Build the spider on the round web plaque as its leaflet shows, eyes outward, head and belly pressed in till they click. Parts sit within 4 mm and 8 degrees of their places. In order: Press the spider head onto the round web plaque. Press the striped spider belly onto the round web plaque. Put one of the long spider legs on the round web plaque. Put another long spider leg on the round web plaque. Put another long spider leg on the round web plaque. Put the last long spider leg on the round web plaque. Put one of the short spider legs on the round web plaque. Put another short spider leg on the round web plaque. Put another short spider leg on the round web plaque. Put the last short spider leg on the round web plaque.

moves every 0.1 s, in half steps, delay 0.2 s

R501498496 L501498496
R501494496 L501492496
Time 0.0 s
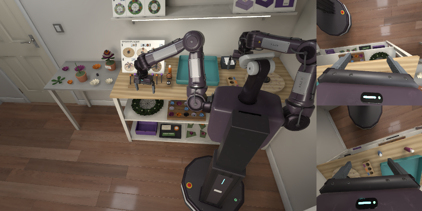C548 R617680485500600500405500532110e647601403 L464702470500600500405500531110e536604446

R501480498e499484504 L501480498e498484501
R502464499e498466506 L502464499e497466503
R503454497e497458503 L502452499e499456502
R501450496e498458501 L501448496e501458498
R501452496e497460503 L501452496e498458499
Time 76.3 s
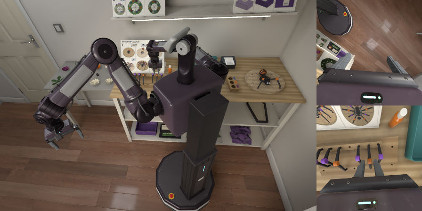C548 R480732559501598517600500491026e538646505 L378681361500600500414500450110e444583399

hold
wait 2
R504508499
R503518497
R503530497
R502536499500500500500
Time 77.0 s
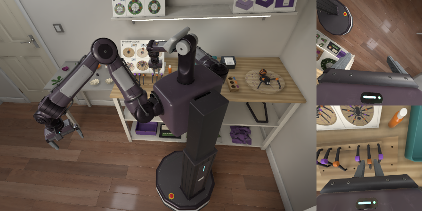C548 R480733559502598517600500491026e537647505 L378681361500600500414500450110e444583399

R503532497
R503522497
R504510499
R504502499
hold
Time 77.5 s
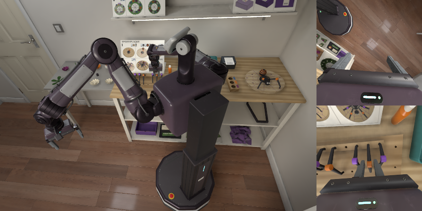C548 R480741559502598517600500491026e536651504 L378681361500600500414500450110e444583399

R503498497500500500474
hold
hold
hold
hold
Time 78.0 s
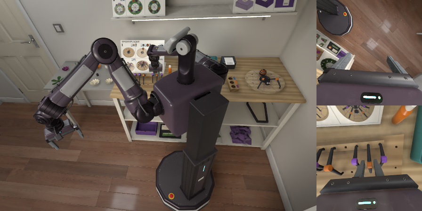C548 R479741559502598517600500491026e535651504 L378681361500600500414500450110e444583399

hold
hold
hold
R505486497
R505468497
R506448500
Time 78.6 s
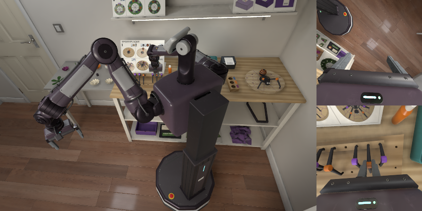C548 R479740559502598517600500491013e536651504 L378681361500600500414500450110e444583399

R513434499500504500500
R538430504498520499500
R564438509498538501500e539452510
R576460510498560501500e533456507
R576482510498574499500e514478502
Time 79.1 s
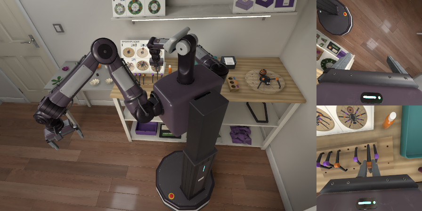C548 R486724560504599517597500476013e543640507 L378682361500600500414500450110e444583399

R568494510499574498500e506494500
R558498507501566498500e502496501
R547498504502548499500e506496502
R534498503502528499500
R520498501500512500500
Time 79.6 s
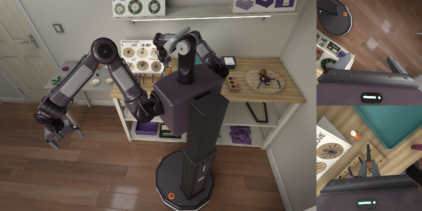C548 R503722563513598511565500424013e549635508 L378682361500600500414500450110e444583399

hold
hold
R501500496500500500500
hold
hold
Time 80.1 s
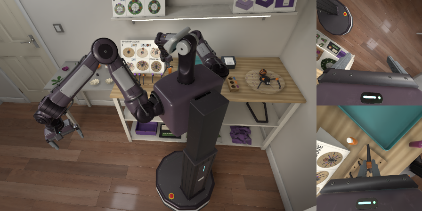C548 R505722563514598510561500421013e550635508 L378681361500600500414500450110e444583399

B501498495
B504495485
B507492475
B509489465
B511486456
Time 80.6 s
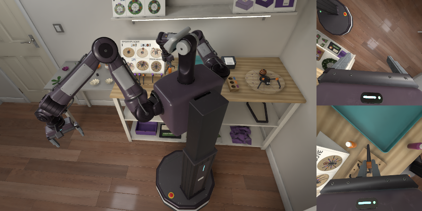C548 R513721566515598510558500418013e555636510 L378682369500600500412500453110e445583405

B513484448
B515481441
B516479435
B517477429
B518476425
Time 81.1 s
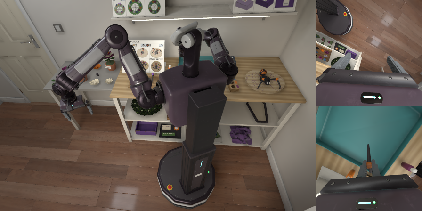C548 R554722577516598507539500408013e584636513 L381682413500600500404500472110e454583433

B519475423
R503498497 B519475421
B519475421
B518475423
B518476426
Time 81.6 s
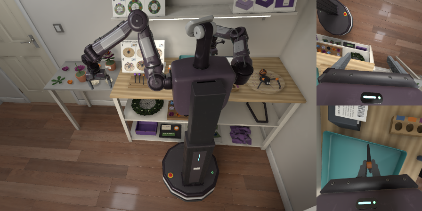C548 R615722577517598501511500401013e624635507 L401681471500600500400500502110e477583469

B517478430
B516479435
B514481442
B512484450
B510488459
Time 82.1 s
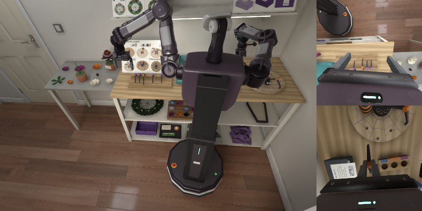C548 R666722562517599497485500401013e657635492 L433681515500600500404500528110e505583494

B508490468
B506493478
B504496488
hold
hold
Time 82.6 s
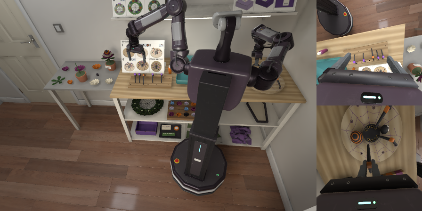C548 R686722552516599495474500403013e669635483 L449681531500600500408500538110e518583502

hold
hold
hold
hold
R504510493
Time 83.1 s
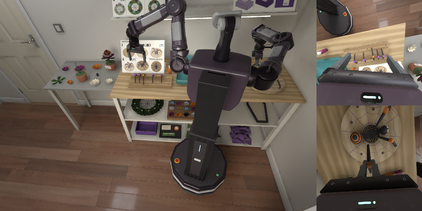C548 R686722552517598495474500403013e669636484 L448681531500600500408500538110e518583502

R507520487
R513538481500502500500
R516550477502504501500
R516544479502504501500
R510526486
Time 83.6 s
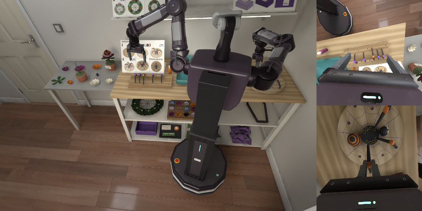C548 R688730549517599495472500404013e673639482 L449681531500600500408500538110e518583502

R504512491
hold
hold
hold
hold
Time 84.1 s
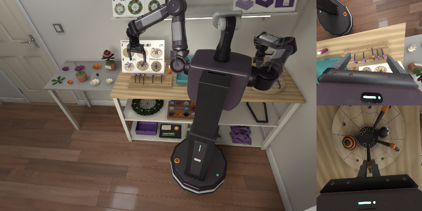C548 R690734548516599495472500404013e674641481 L449681531500600500408500538110e518583502

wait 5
R499506496
R499514496
R499518496
R501518496
R501518496502500499500
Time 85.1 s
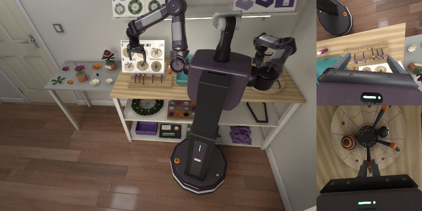C548 R690736548516599495472500404013e674642481 L449681531500600500408500538110e518583502

R501516498
R501516496500500500500
R501514496
R501508496
hold
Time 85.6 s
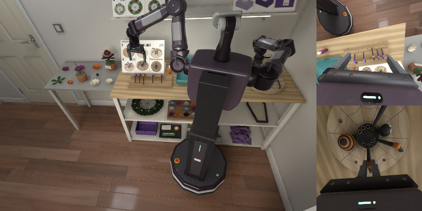C548 R690741548517598496472501404013e674645481 L449681531500600500408500538110e518583502

hold
R501500496500500500518
hold
hold
hold
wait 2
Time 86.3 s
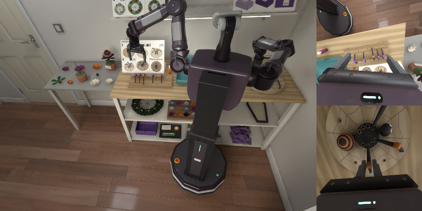C548 R690742548517598496472501404031e674645482 L449681531500600500408500538110e518583502

hold
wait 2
R501484498
R499466498
R497452497
R487448495499498502500
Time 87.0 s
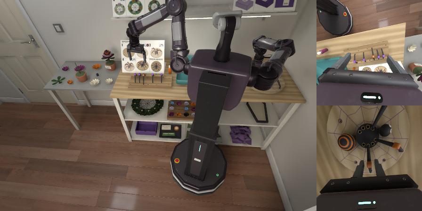C548 R690738548517598496472501404031e674643481 L449681531500600500408500538110e518583502

R446460494495482513500
R403478493487464526495e474486520
R386488495486452536500e464484528
R386490495487448540500e464488526
R390490494491446543500e467498524
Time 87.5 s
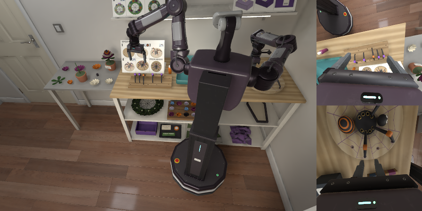C548 R671729547501600491496491401031e671637482 L449681531500600500408500538110e518583502

R392490492494446546500e467504524
R394488493499450543500
R401488492502458540500
R423492492503470530500
R452496496502484517500
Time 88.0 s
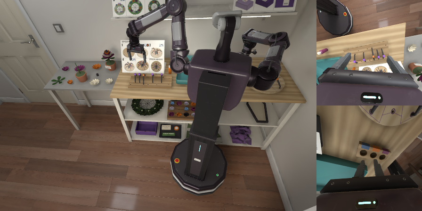C548 R642726546470593480546496411026e664637487 L449681531500600500408500538110e518583502

R476496496500494508500
R495498497
hold
hold
B500501501
B498504508
